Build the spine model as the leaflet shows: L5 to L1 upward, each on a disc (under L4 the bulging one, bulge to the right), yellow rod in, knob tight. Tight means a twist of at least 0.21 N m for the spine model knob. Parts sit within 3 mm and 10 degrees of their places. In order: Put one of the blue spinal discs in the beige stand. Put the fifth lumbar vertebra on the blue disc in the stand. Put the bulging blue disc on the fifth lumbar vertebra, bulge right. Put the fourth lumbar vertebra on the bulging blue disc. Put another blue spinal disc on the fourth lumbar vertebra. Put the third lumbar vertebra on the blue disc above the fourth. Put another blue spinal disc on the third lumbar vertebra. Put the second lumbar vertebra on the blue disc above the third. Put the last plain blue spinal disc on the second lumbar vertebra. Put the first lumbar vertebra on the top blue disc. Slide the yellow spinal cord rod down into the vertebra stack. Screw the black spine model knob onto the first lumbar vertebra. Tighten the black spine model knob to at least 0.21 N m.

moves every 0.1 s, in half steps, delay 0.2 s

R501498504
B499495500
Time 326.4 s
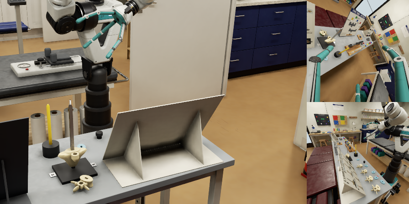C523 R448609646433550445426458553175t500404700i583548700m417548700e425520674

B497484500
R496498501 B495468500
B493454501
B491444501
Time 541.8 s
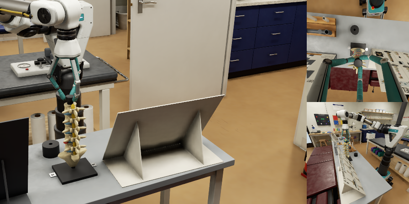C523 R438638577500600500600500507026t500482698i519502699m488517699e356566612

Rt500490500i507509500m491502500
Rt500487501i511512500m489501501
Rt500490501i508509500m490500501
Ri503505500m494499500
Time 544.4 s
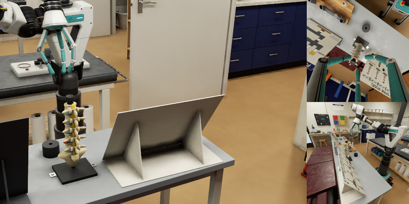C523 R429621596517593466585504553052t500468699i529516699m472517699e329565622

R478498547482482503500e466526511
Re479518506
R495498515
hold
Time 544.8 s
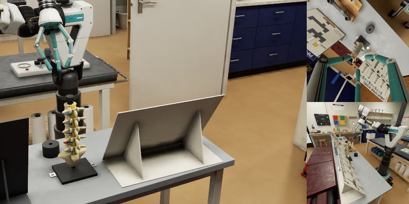C523 R425620604522587456575513564052t500468699i529516699m472517699e322570624

hold
hold
hold
hold
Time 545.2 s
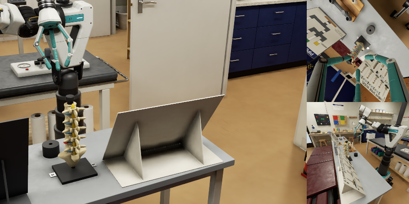C523 R424620606522587455574514565052t500468699i529516699m472517699e322571625

hold
hold
hold
hold
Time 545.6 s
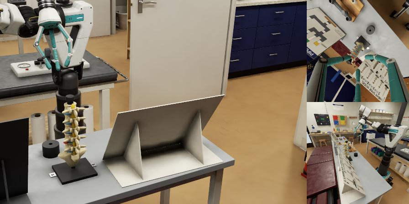C523 R424620606522587455574514565052t500468699i529516699m472517699e322571625

hold
hold
hold
hold
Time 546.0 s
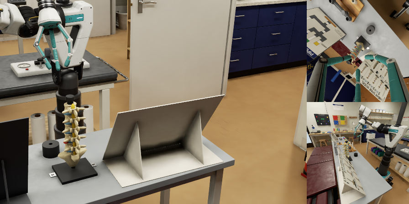C523 R424620606522587455574514565052t500468699i529516699m472517699e322571625

done
